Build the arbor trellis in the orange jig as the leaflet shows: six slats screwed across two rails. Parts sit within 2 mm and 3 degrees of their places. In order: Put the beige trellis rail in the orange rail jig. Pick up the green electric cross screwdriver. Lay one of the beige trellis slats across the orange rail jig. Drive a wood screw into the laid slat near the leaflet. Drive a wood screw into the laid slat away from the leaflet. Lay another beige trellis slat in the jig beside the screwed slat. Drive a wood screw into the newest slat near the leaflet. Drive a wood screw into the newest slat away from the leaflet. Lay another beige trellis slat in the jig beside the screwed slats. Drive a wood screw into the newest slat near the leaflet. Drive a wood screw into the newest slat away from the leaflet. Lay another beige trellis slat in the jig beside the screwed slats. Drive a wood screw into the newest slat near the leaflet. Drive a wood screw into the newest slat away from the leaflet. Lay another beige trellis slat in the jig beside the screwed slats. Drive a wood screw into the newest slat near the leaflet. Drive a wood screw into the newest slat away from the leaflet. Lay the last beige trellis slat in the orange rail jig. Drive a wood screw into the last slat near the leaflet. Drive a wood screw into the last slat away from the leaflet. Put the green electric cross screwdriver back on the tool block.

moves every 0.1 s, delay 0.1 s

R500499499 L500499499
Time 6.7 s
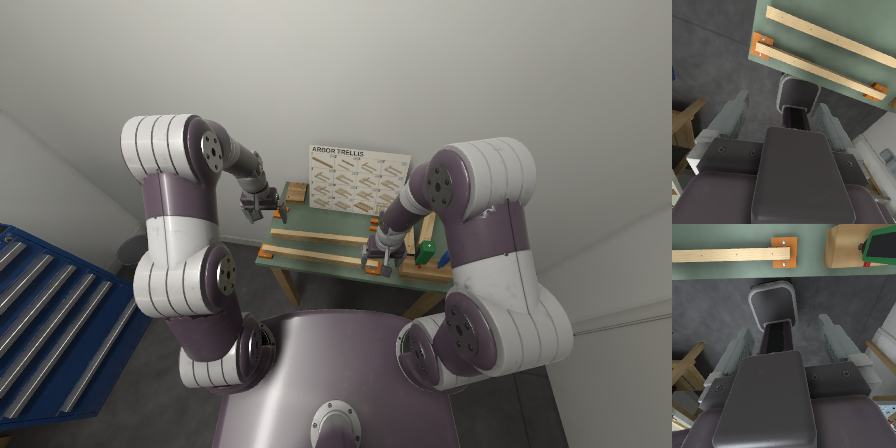C556 R535670326500600499600500500094e541549297 L445656359500600500600500501094e450549309

B504500499
B514502495
B526503491
B538505487
B548506484
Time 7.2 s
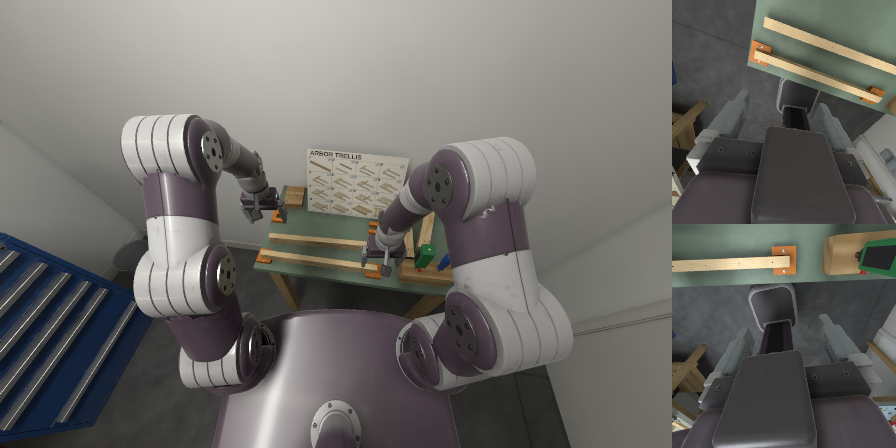C556 R535669327500600500600500500094e541549298 L445656360500600500600500501094e450549310

B555506482
B558506481
B556506481
B551506482
B542505486
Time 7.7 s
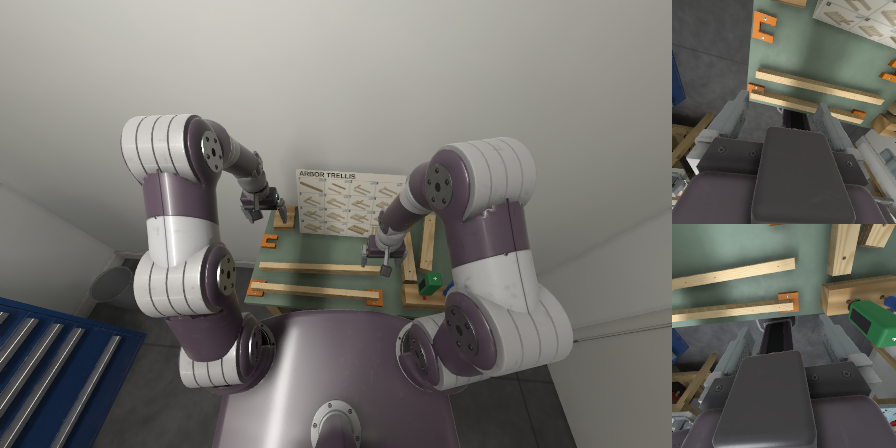C556 R535670326500600499600500500094e542549294 L445657358500600499600500501094e451549305

B532504489
B519502494
hold
hold
R501499497
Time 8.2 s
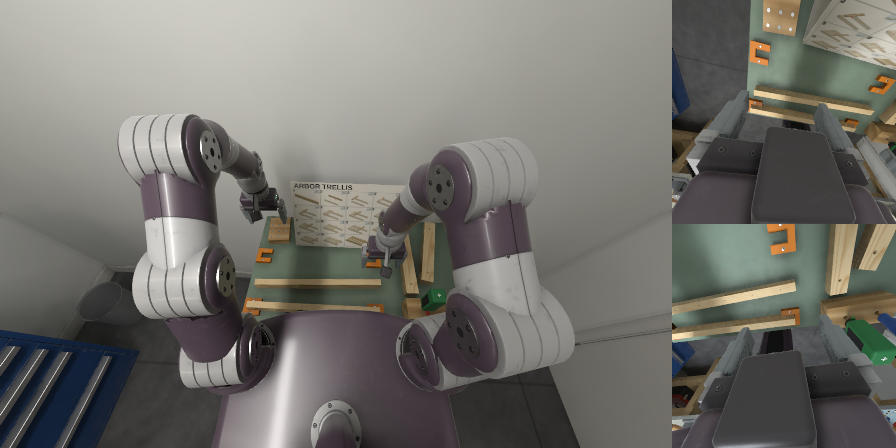C556 R535670325500600499600500500094e542549295 L445656358500600500600500501094e451549307

hold
hold
hold
hold
hold
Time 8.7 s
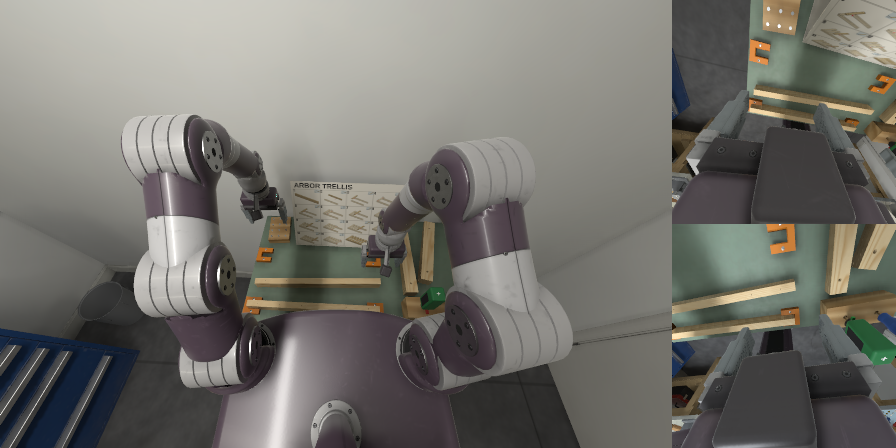C556 R535670326500600499600500500094e542549297 L445657359500600499600500501094e451550309

hold
hold
R497497500500496500461
R493495501500492500500
R487501501500488500500
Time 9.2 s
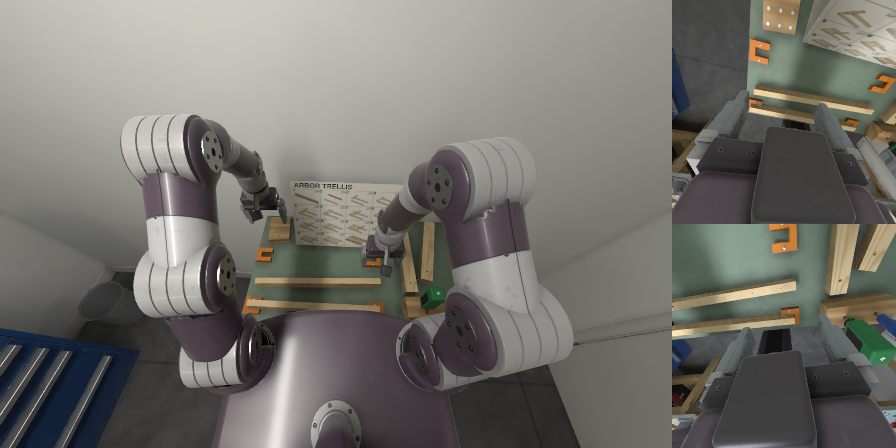C556 R534669327500600499600500504076e541549297 L445656359500600500600500501094e450549310

R483510501500485500500
R481516502500483500500
R480517502500483501500
R480517501500483501500
R481517500501482501500
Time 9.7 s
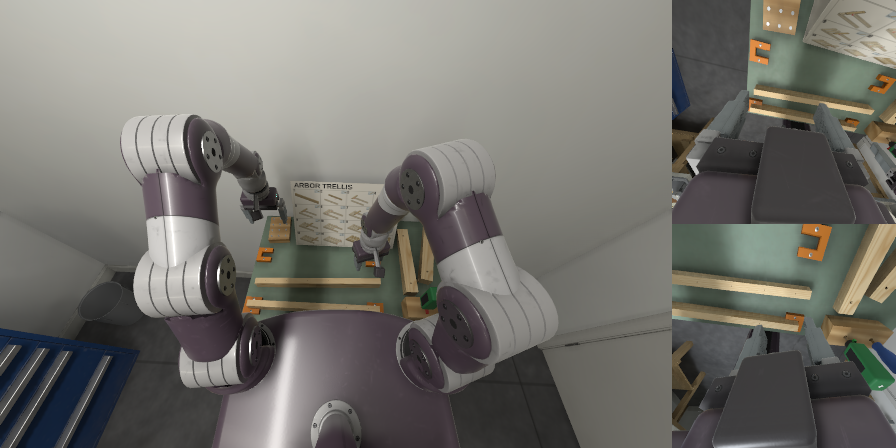C556 R525676328500600499595500533055e535553302 L445656359500600500600500501094e451549309

R481517500501482501500
R480517500500482500500
R479517501500482500500
R479516500500482501500
R479515500501483501500
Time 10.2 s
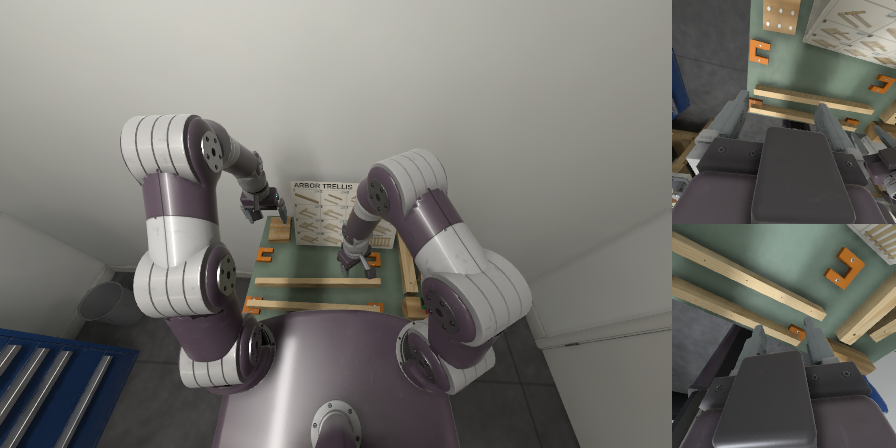C556 R514686328501600499578500562055e526561307 L445656359500600500600500501094e451549309

R478514499501482501500
R477513499500482501500
R477512499500483501500
R476511499501482501500
R476510499501482501500
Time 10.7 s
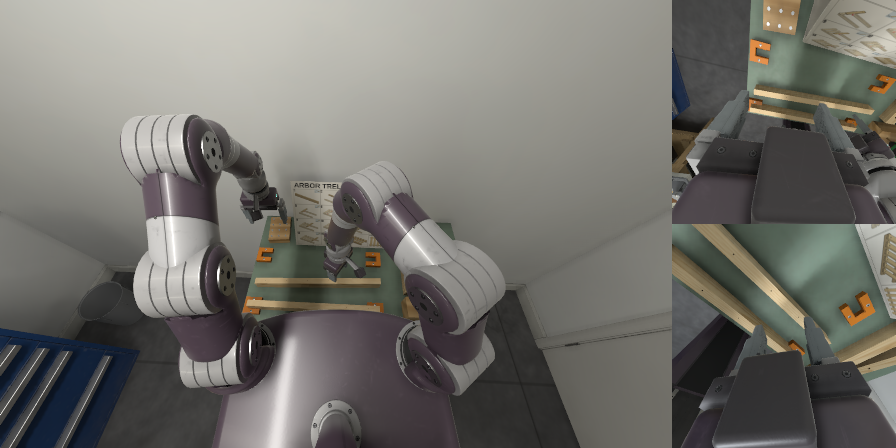C556 R502693328501600499554500584055e517569309 L445656359500600500600500501094e451549309

R475509499500482500500
R476508499500483500500
R476509500500483501500
R477511500500482501500
R482515500500483501500
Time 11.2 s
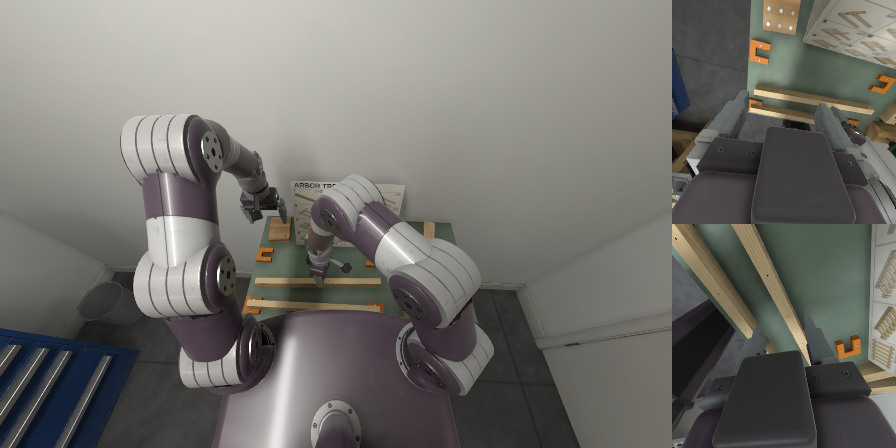C556 R489699329501600499524500597055e508576308 L445656359500600500600500501094e451549309

R487518500500484501500
R493515500500488501500
R497511500501491501500
R500506500
R501501499
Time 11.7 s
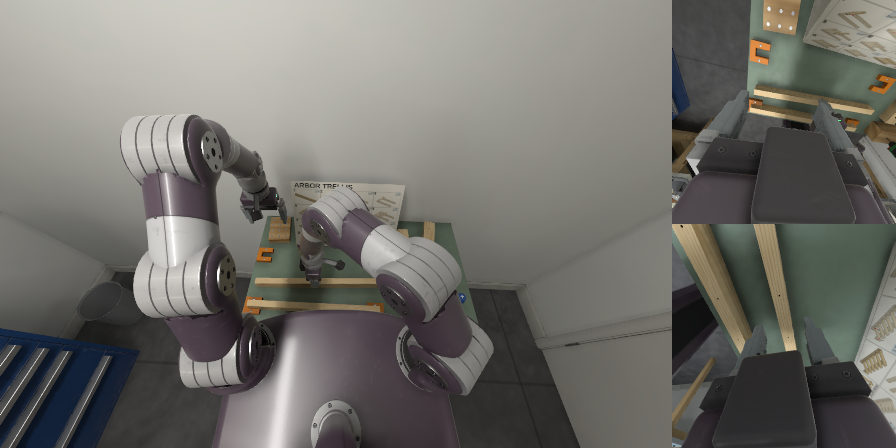C556 R484707329500600499500501600055e503584309 L445656359500600500600500501094e451549309

R501499499500500500500
R501499499
hold
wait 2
R502498499
R502498498
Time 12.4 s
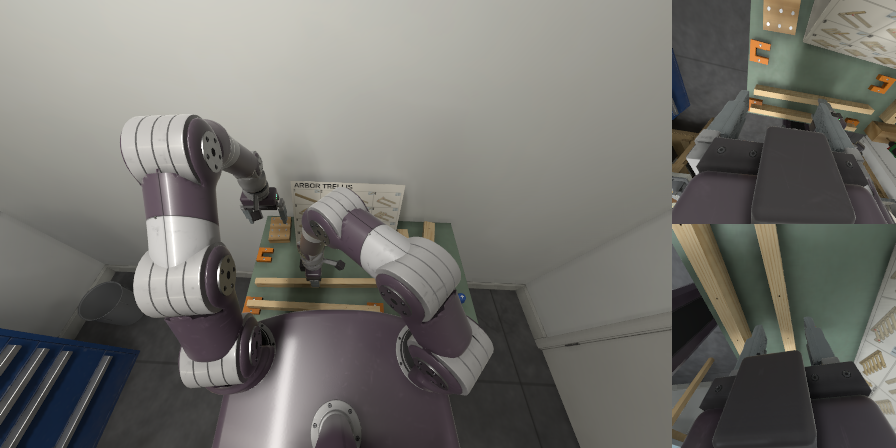C556 R484707329500600500500501600055e503585310 L445656359500600500600500501094e451549309

hold
hold
hold
R502510499
R503520499
R503527500500500499500
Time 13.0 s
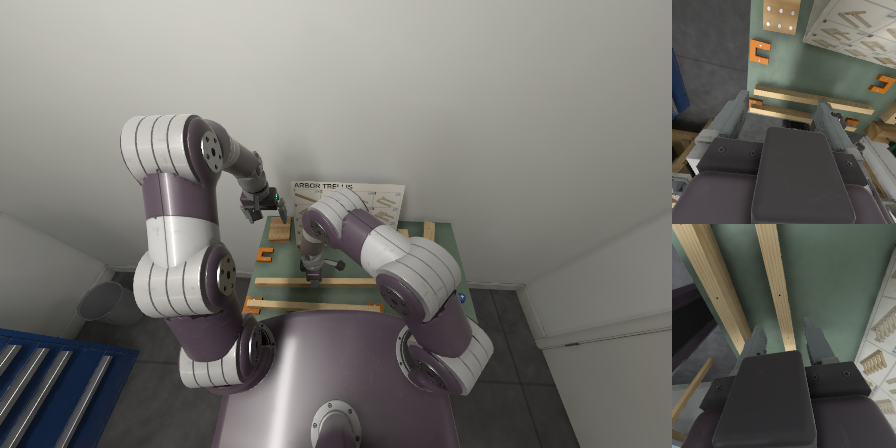C556 R484708329500600499500501600055e502586310 L445656359500600500600500501094e451549310

R502527500
R501523499
R500516499
R500508499
R501502499
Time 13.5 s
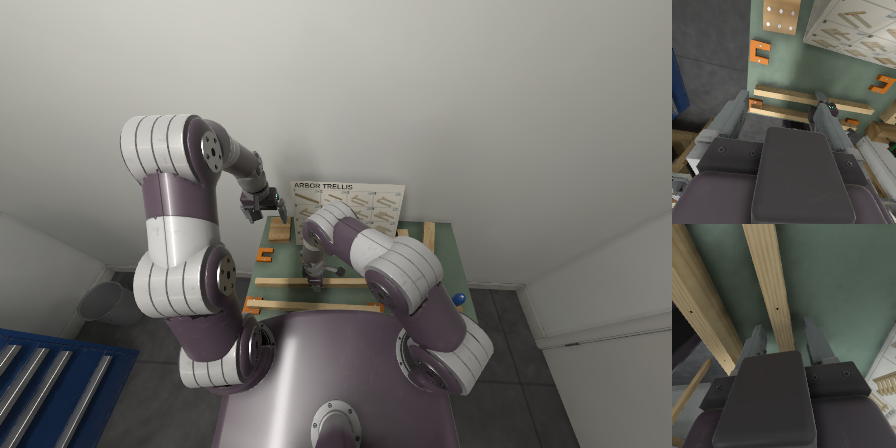C556 R485721329501600499500501600055e500597312 L445656359500600500600500501094e451549309

hold
R501499499500500501460
R501499499500500501460
R501499499500500500460
R501499499500500500479
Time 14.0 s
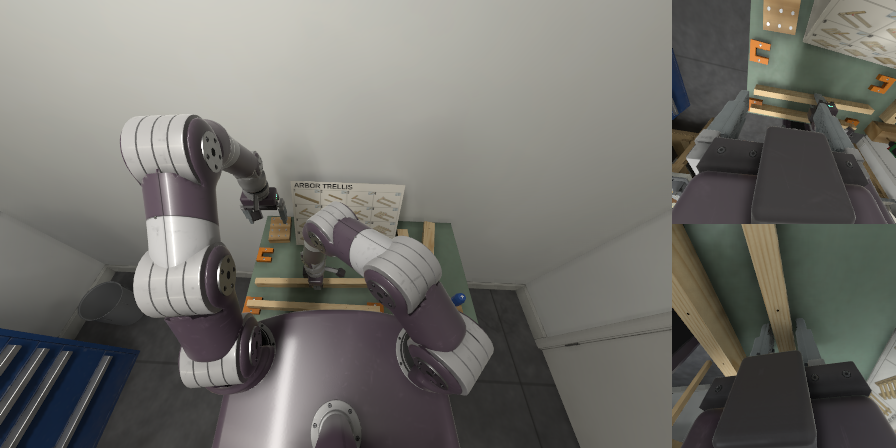C556 R485722329500600499500501600022e500598312 L445656359500600500600500501094e451549309

R500498499
R500493501
R500487505500501500500
R501488516
R502492527500501500500
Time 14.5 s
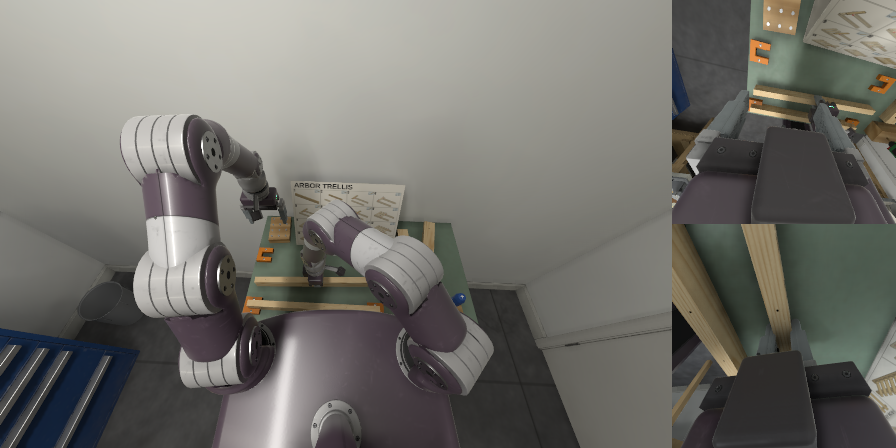C556 R485720330501600499500501600022e501596313 L445656359500600500600500501094e451549309

R502491536501502500500
R500487542501502500500
R499488541501502500500
R499492536
R499497527501501500500
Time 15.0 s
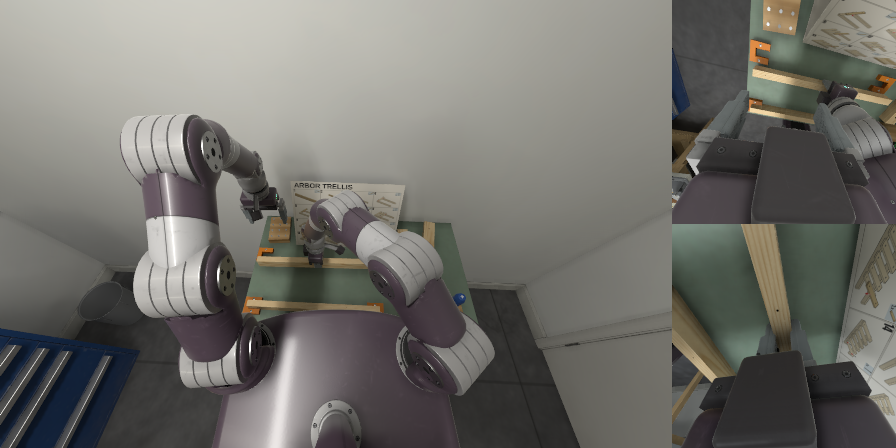C556 R484715348501600499503501600022e505597320 L445656359500600500600500501094e451549309

R499501518501501501500
R500501509501501501500
hold
hold
hold
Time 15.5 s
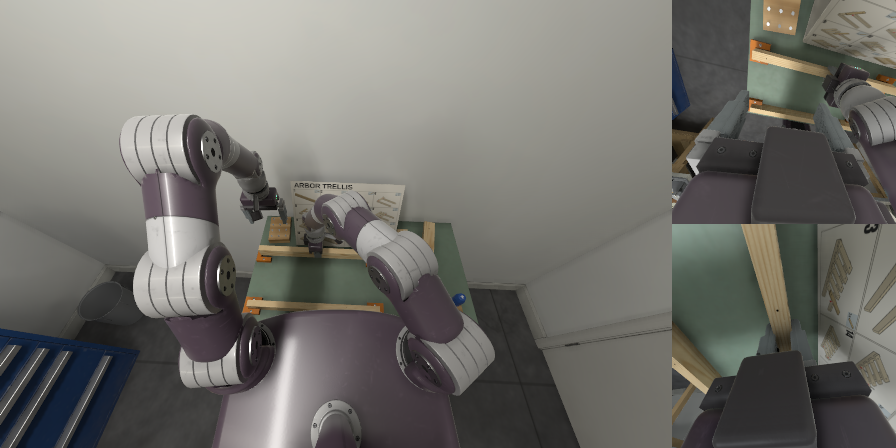C556 R484715358500600500504500600022e507601323 L445656358500600500600500501094e451549309

hold
R501499499
R500501499
R500503499
R500504499
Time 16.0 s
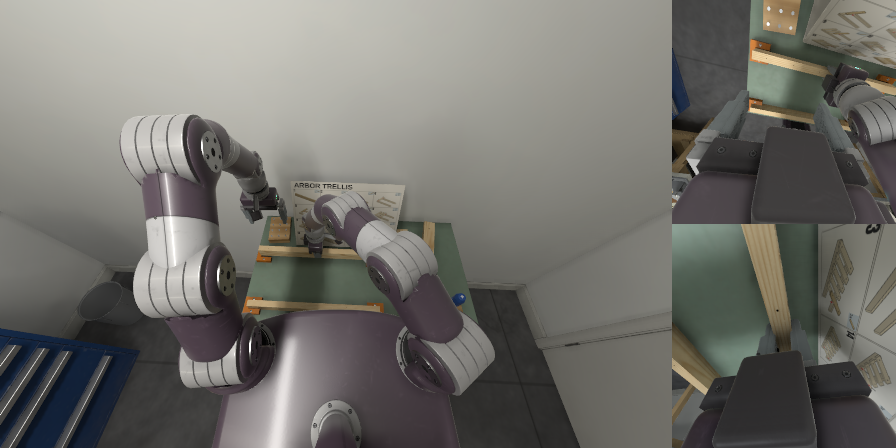C556 R483716357501600500504500600022e507602323 L445656359500600500600500501094e451549309

R500504499
R500504498
R501504499
R501504499
R501504499
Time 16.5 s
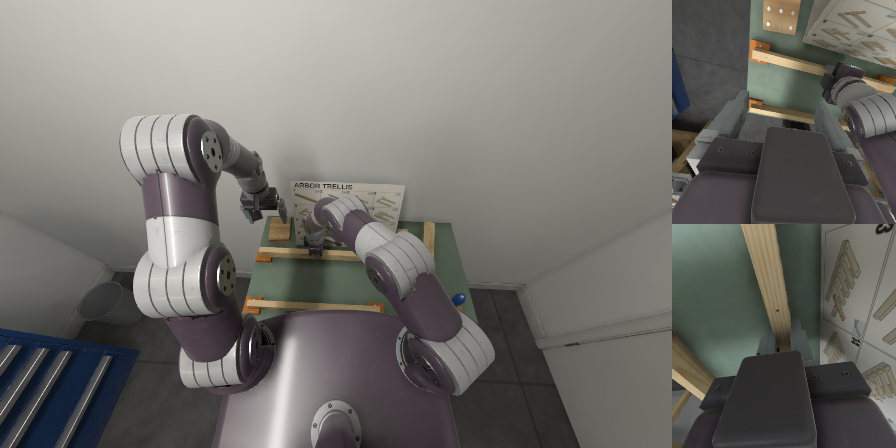C556 R483719357500600500504500600022e507604323 L445656359500600500600500501094e451549309

R501505499
R501506499
R501506499
R500499499500500500500
R500499499500500499500
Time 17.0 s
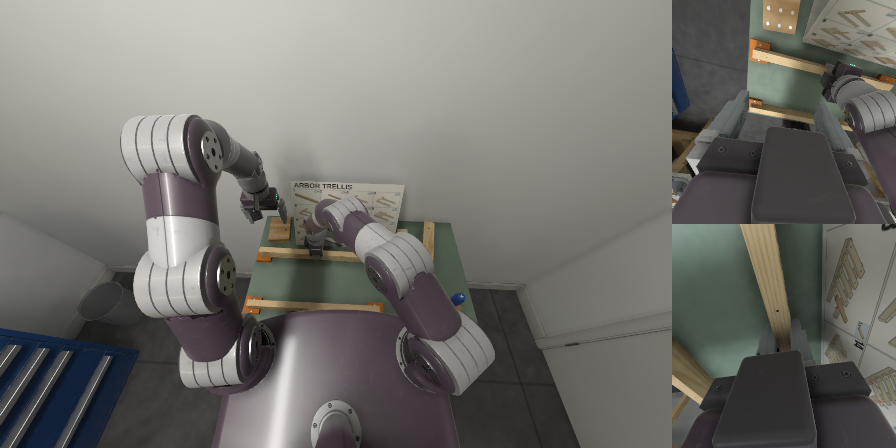C556 R483720358499600500505500600022e507606325 L445656359500600500600500501094e450549310

R500498500
hold
hold
hold
hold
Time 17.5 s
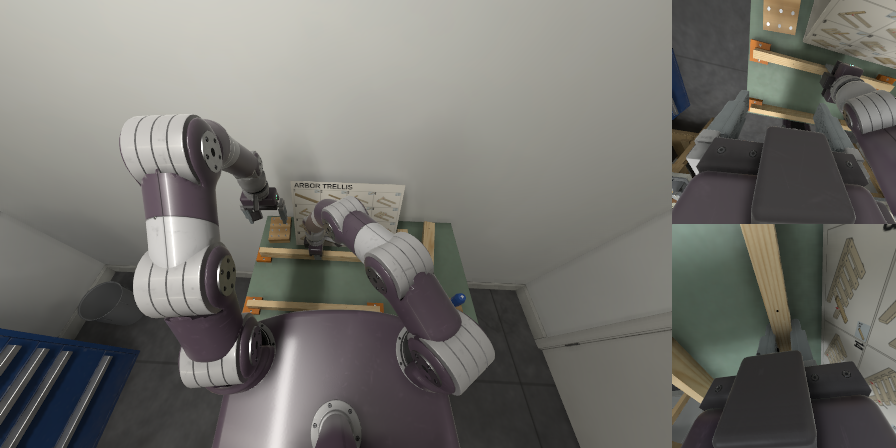C556 R483720358501600500505500600022e506606324 L445656359500600500600500501094e451549309

R501500499500500500500
R502502499
R502503498
R501503497
R501503498
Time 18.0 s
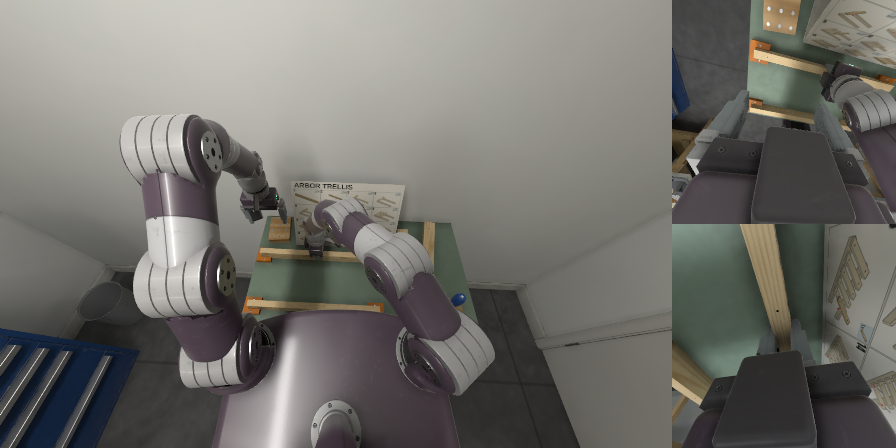C556 R484722357501600500505500600022e507607324 L445656359500600500600500501094e451549309

R501503500
R501502501
R501502502
R500502501
R500502500
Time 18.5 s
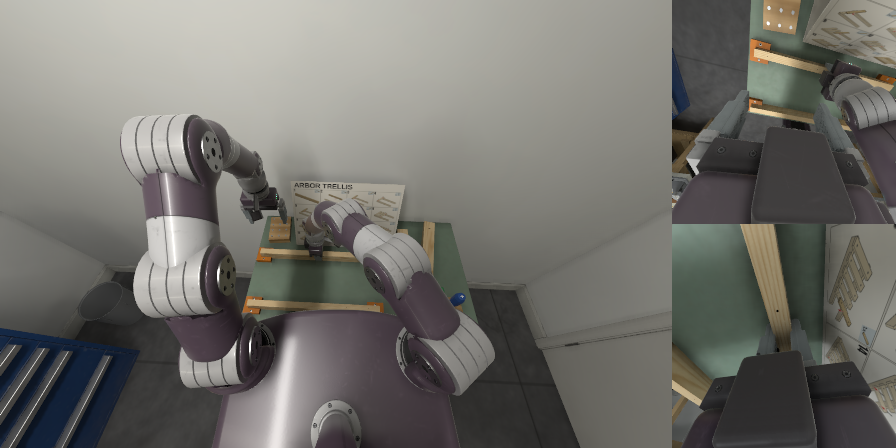C556 R484722358502600499505501600022e506609324 L445656359500600500600500501094e451549310

R499502499
hold
hold
hold
R500501499
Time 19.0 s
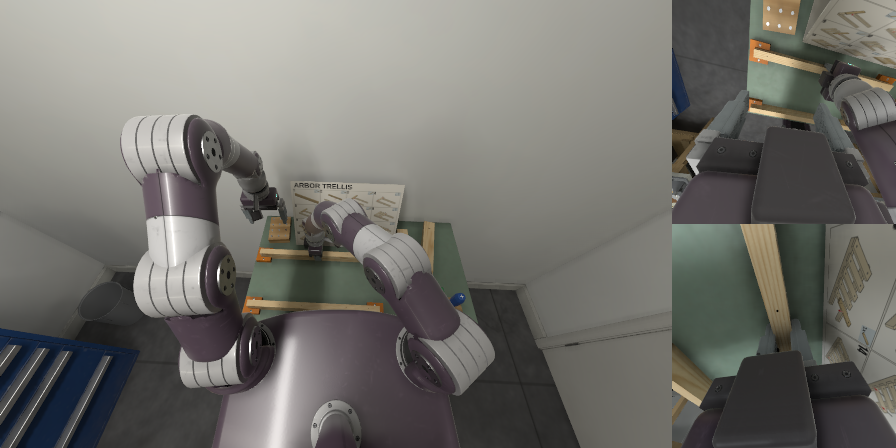C556 R483722358501600499505501600022e506608324 L445656359500600500600500501094e450549310

hold
hold
hold
R501498499
hold
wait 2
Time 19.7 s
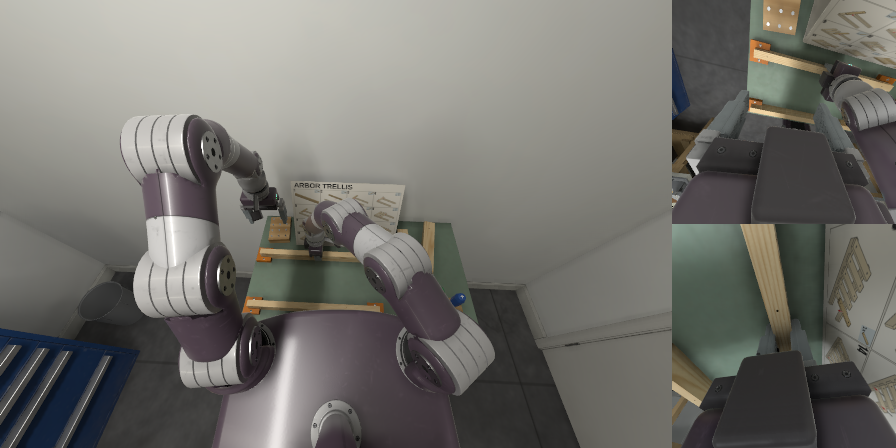C556 R483722357501600499505501600022e506608324 L445656359500600500600500501094e451549309

R500499499500500500534
hold
R501499499
hold
hold
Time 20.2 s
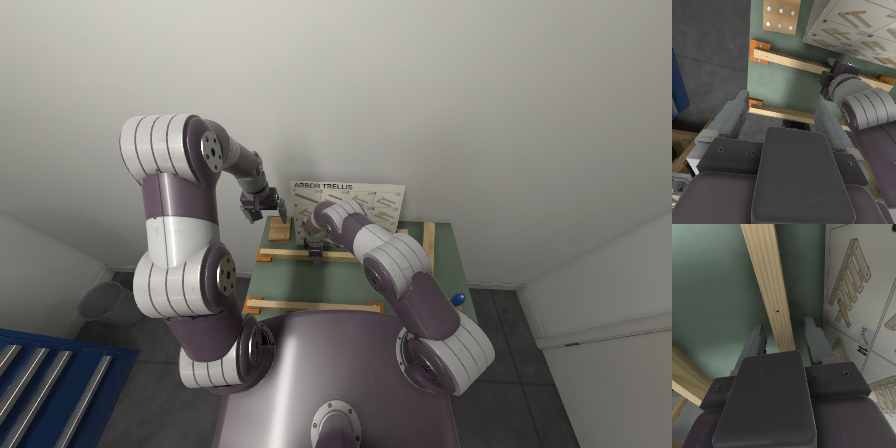C556 R483722358501600499505501600056e506608324 L445656359500600500600500501094e451549309

hold
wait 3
R501492499
R501481499500500501507 L501499499500500500476
R506474497500503501500 L507496497500503500500
R514472495500507500500 L516491494500506500500
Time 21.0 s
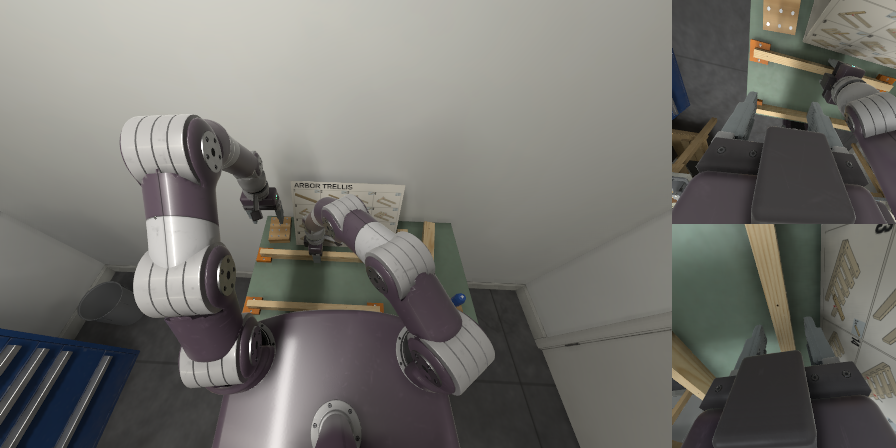C556 R484717357500600500505500600063e507604323 L446656358500600499600500500070e451549309

R527475492500511500500 L529493489500510500500
R540479488500515500500 L540500483500514500500
R547482485500517500500 L546506480500516500500
R550483484499517499500 L548509477500517500500
R550484484499517499500 L547509476500517500500
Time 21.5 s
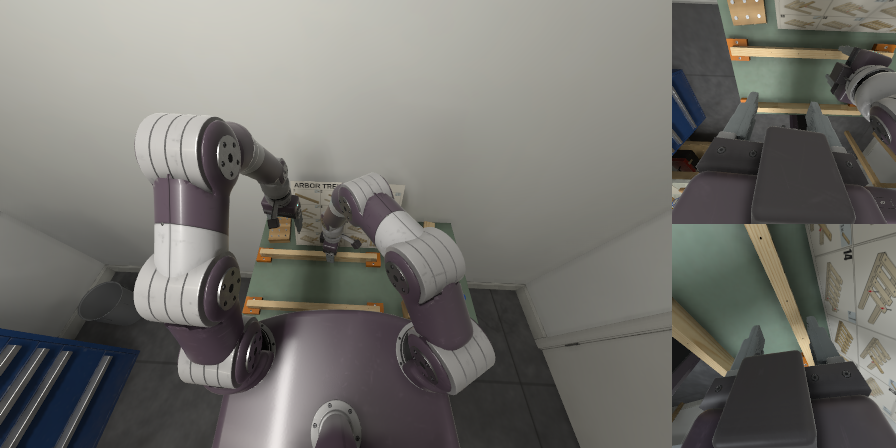C556 R501705352499600500529500596063e516588323 L464656352499600500597501477070e459547305

R550484484499518499500 L546508476500517499500
R550483484499518500500 L547507475500517499500
R549483484499517500500 L547506474499517499500
R549482484500517499500 L547505474499517499500
R548481485500518499500 L546504475500517499500
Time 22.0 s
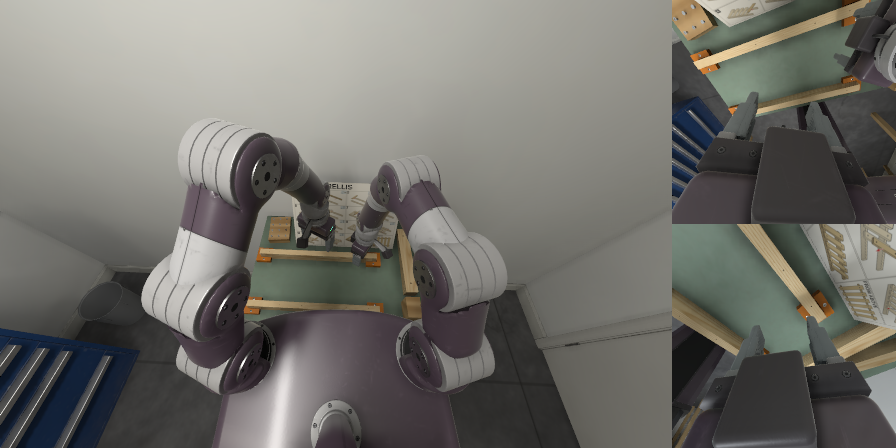C556 R527696345499600500558501582063e532575321 L489660340499600500585501448070e472547301

R548480484499518499500 L547503475500517499500
R548479485499518499500 L547502475499517499500
R547479485499517499500 L547501475499517499500
R547479485500517499500 L547501476499517499500
R547478485500517499500 L547500476499517498500
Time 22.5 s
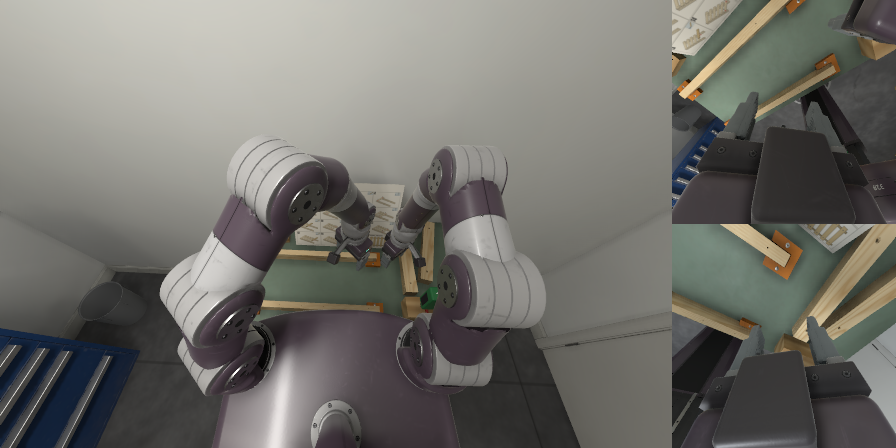C556 R552686337499600500581501559063e549563314 L514662327498600500565501424070e485549296

R547477485499518499500 L548499477500517498500
R546477486499518499500 L548499477500517499500
R546477486499517498500 L547499478499517499500
R547477486499517498500 L547499479499517499500
R547477485499518499500 L548500479500518499500
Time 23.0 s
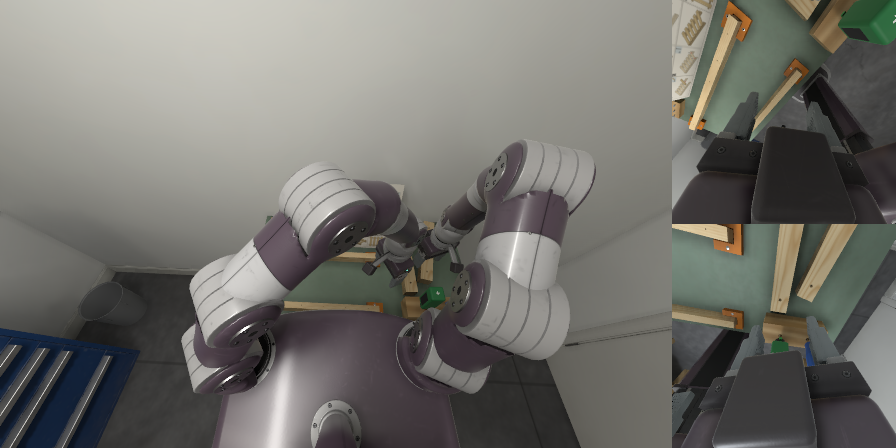C556 R576674331499600500595501531063e564554303 L540662316499600500538500408070e498553290

R546478485499518499500 L549500479500517499500
R547478485499518499500 L549500480499517499500
R547478486499517499500 L545502482499516499500
R547479486499517499500 L541504484500515498500
R545482487499517498500 L532507488500511498500
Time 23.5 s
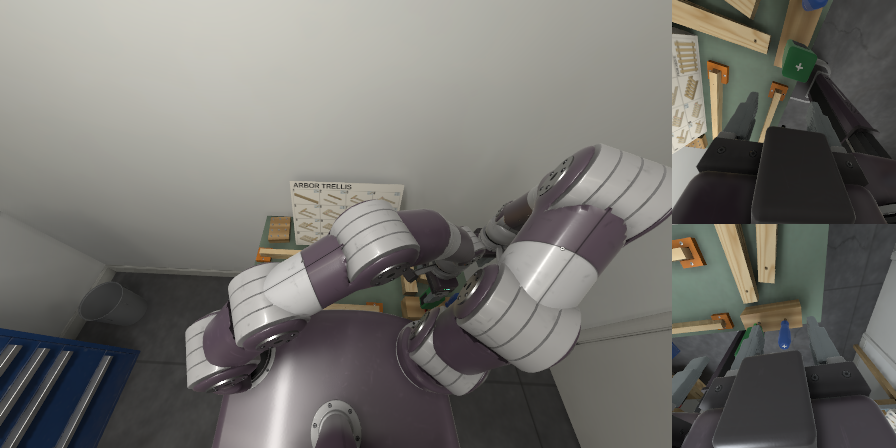C556 R601663324498600500600502499063e573549293 L565663307498600500508500400070e512564285

R542485488499516498500 L521510492500507499500
R533492490500512499500 L510507496500504499500
R524499493500509499500 L503503498
R514501496
R504500498499502499500
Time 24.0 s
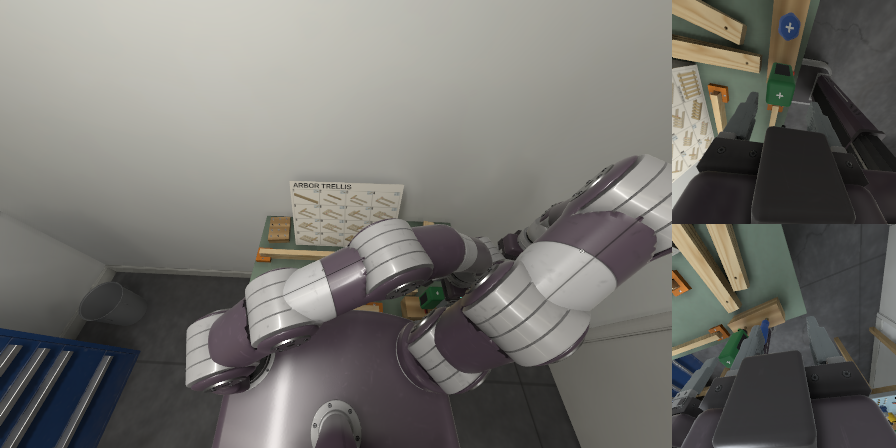C556 R619658319499600500597501476063e581549289 L573666304499600500498500400070e518571284

hold
hold
hold
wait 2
R498499499 L498498499
hold
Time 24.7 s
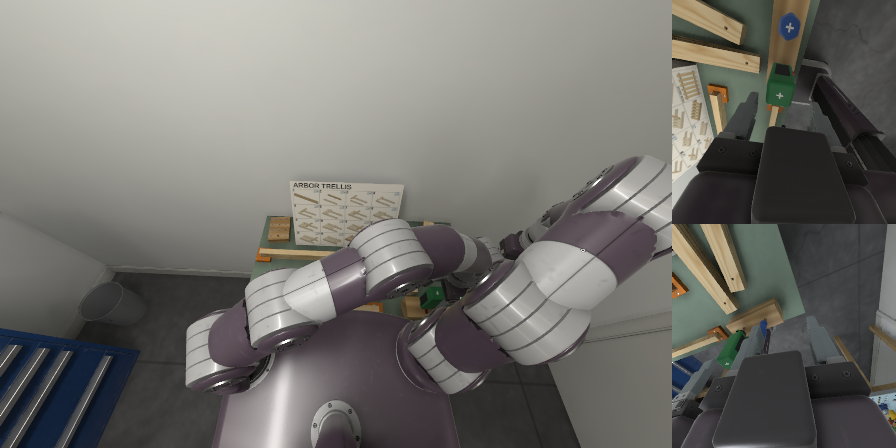C556 R620659319500600499597500475063e582550289 L573666304500600500499500400070e518571283

hold
hold
R499500500 L501512502
R499502500 L502526504500501500500
L501535504
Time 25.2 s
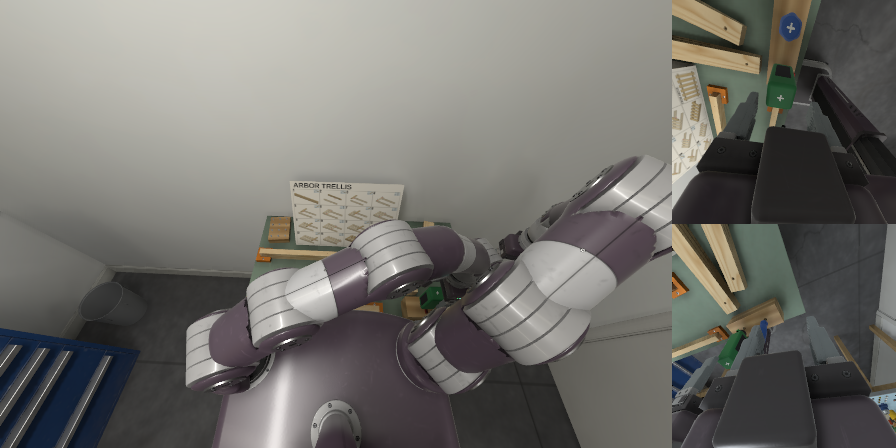C556 R619659319500600499597500475063e582550290 L574669305499600500498500400070e519572284

L501537503501501500500
L500535501
R499498499 L499531499
L498523499
L498515499
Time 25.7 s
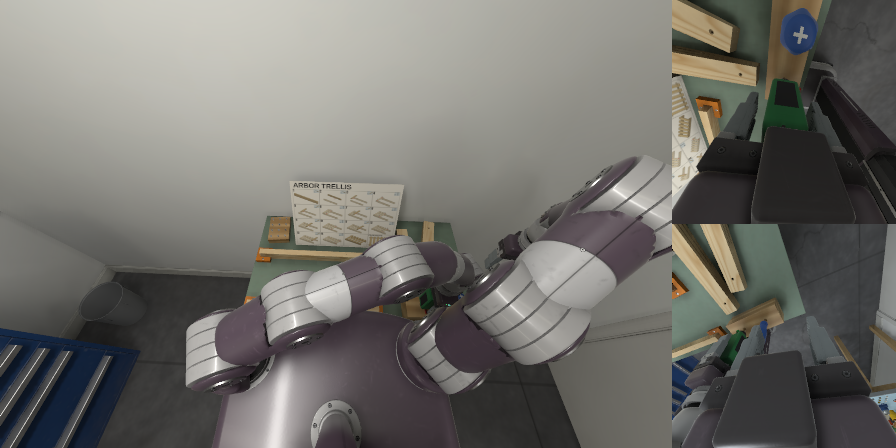C556 R619659319500600499597500475063e582550290 L574688305499600500497500400070e524585286

L499507500
hold
hold
L499499499500500500460
L499500499500500500460
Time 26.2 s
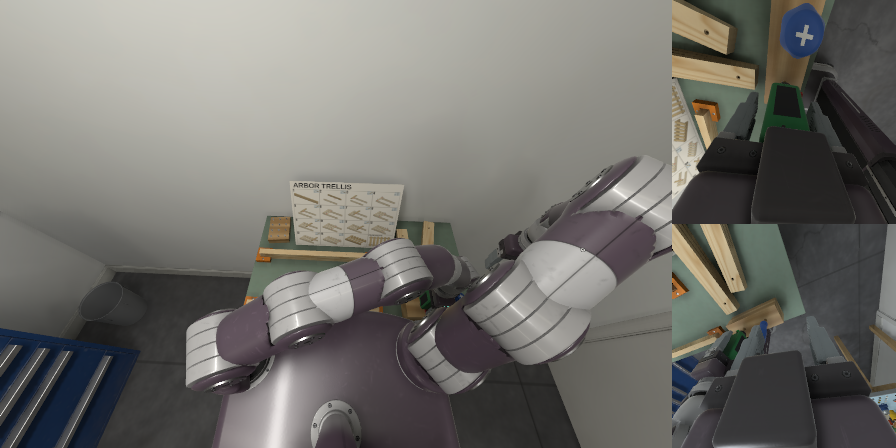C556 R619659319500600499597500475063e582550290 L574691306499600501497501400067e524588286

L499500499500500499460
L499500499500500499490
L499500499500500500490
L499500499500500500490
hold
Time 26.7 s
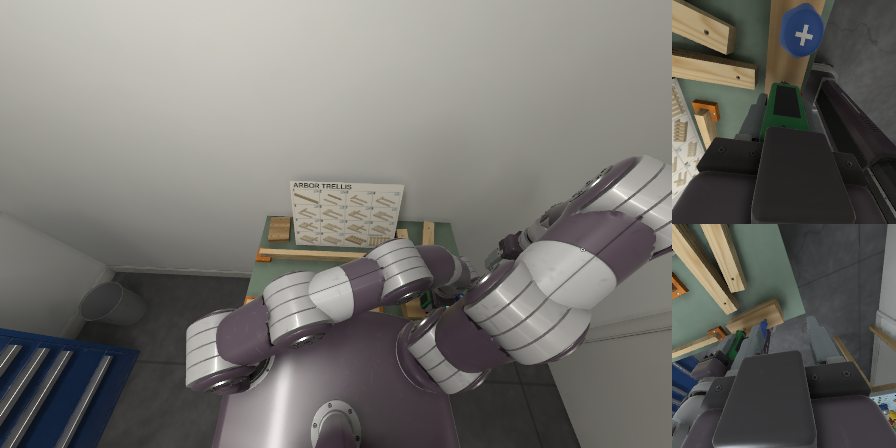C556 R620659319500600499597500475063e582550290 L574691306499600501497501400046e525588286

hold
L499498499
L499487499
R498500500 L499474499
R495501504 L499463499
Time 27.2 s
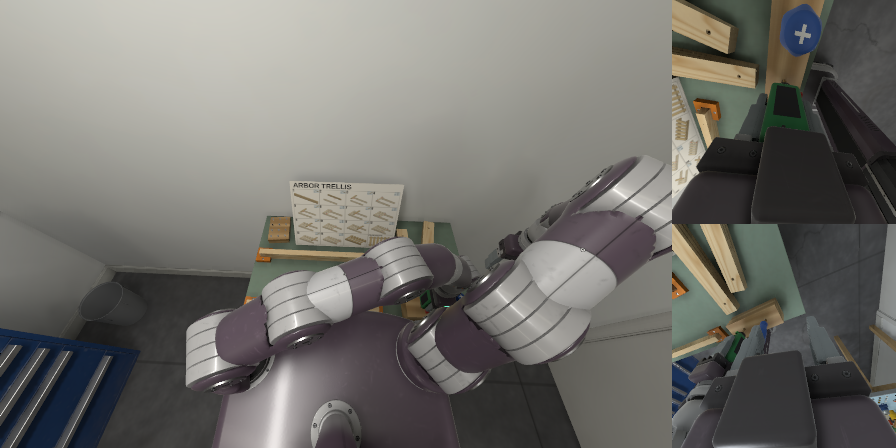C556 R619659319500600499597500475063e582550289 L574688305500600501497501400046e524587286

R491505509 L498460500
R486516516 L496464501
R483528521 L491473504
R482535525501500500500 L479483512
R481538525 L466492520500498500500
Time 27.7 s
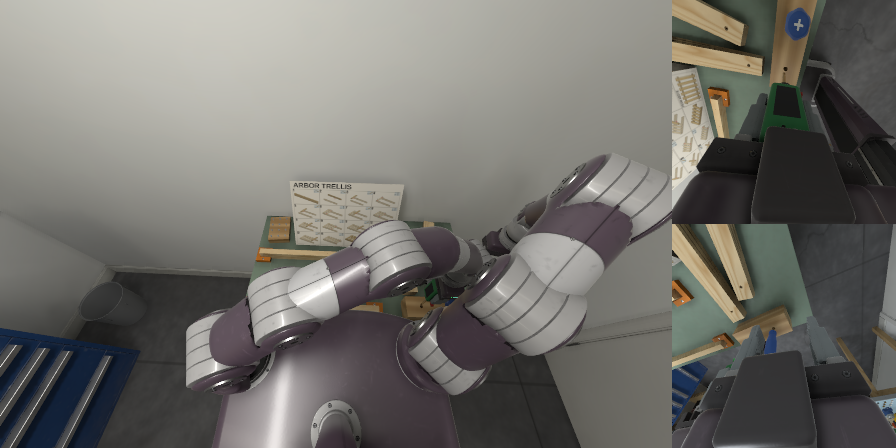C556 R614668327500600499597500475063e583554296 L572671307500600501497501400046e519574285

R480539526 L457498524500496500500
R479539525 L453501525500494501500
R480537526 L452502525500493501500
R480536527 L453503526500493501500
R479535529 L453504526500492501500
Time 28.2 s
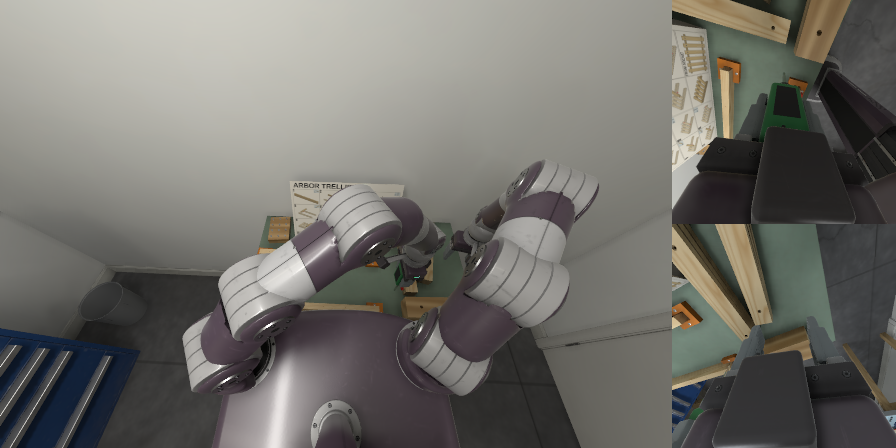C556 R604689341500600499597500475063e584569311 L549672320500600500506500400046e508565292

R479533530 L453504526500492501500
R481530528 L452504526501493500500
R485527523 L452503526501493500500
R490523515 L452503526500492501500
R494518507 L453503526500492501500
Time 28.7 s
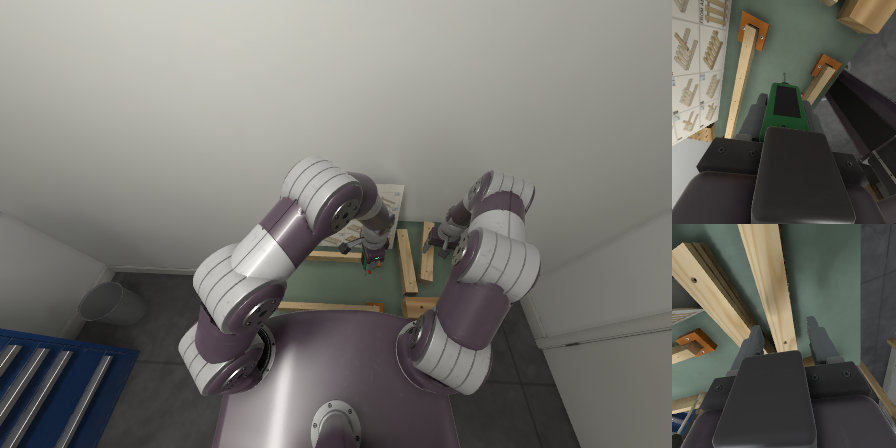C556 R595706354500600499597500475063e580586323 L524674334500600500520500402046e496561301

R498510503 L453502526501493501500
R499502500 L453501526501493501500
L452501527501493501500
L453501527500493500500
L453500527500492500500
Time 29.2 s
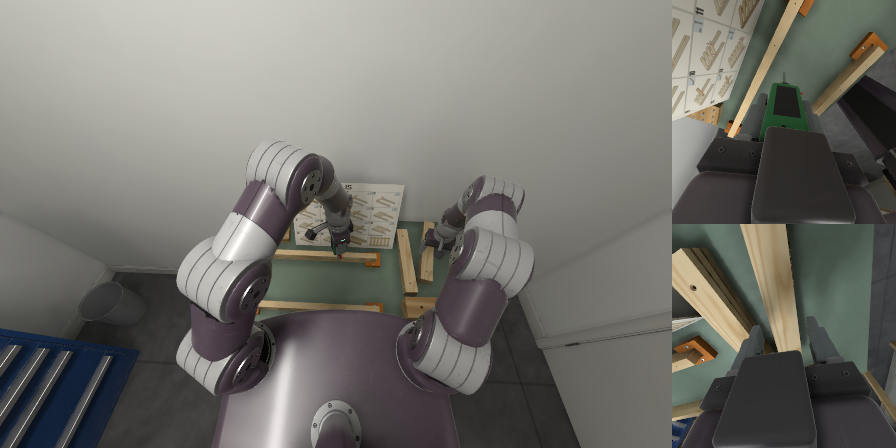C556 R594710356500600499597500475063e579591325 L499676348500600500533500406046e482561311

L453499528501492501500
L453498528501493501500
L454498527501493501500
L453497528
L453497528501497500500
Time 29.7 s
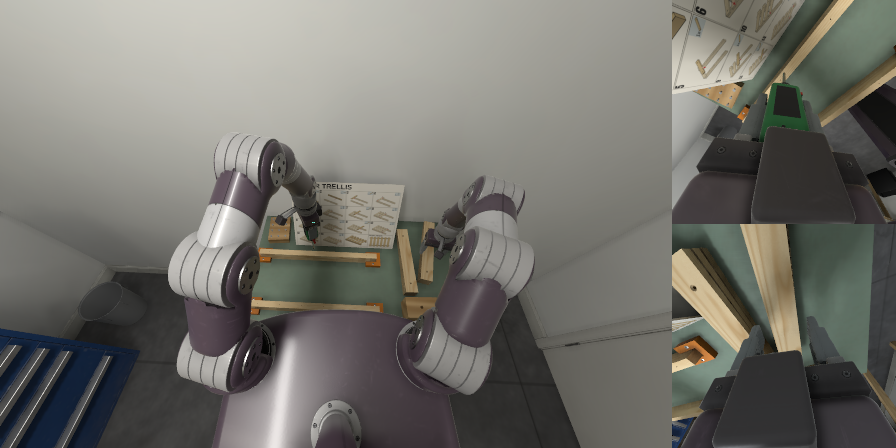C556 R594710356500600500597500475063e579591325 L474676362500600499545500411046e468563319

L453497528
L454496528
L457497527
L462499523
L472503517
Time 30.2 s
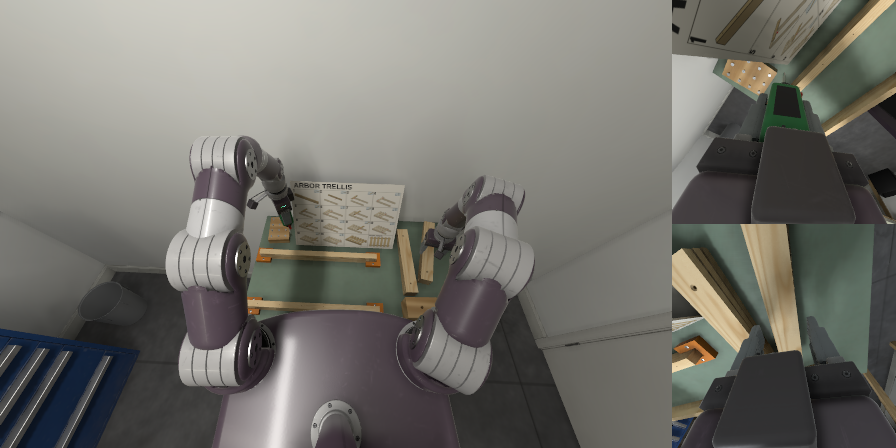C556 R594710356500600500597500475063e580591325 L451676376500600499547499412046e454568326

L482506510
L492504505
L497501501
hold
hold
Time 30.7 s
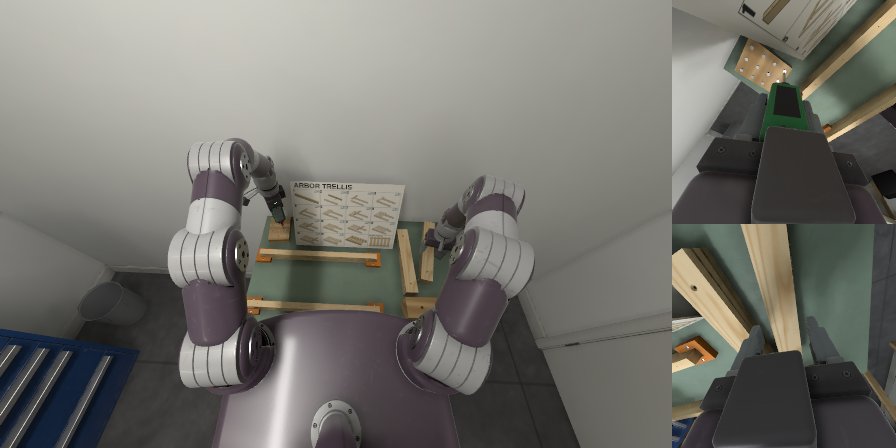C556 R594710356500600500597500475063e580591325 L444678380500600500547500411046e449573329

hold
hold
R499507500
R498515500
R499517499
R500514499
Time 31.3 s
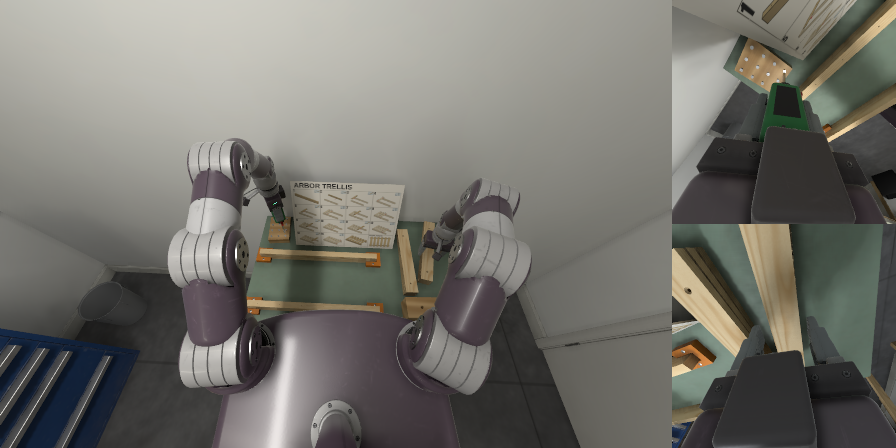C556 R594715356500600499597500475063e580594326 L444678380500600500547500412046e449573329

R499511499
R499508499501500500500
R499504499
R500500499
R500499499
